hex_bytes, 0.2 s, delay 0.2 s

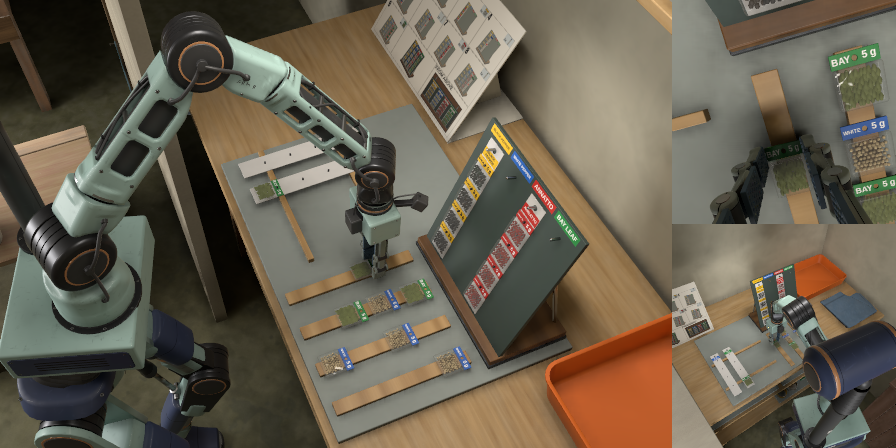R 35 1257 848, 0 100 0, 38 0 -93, 36. Base. Camera 1303, -2 80 60, 100 3 0

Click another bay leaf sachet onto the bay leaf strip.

7585E1797800800800C67800800800
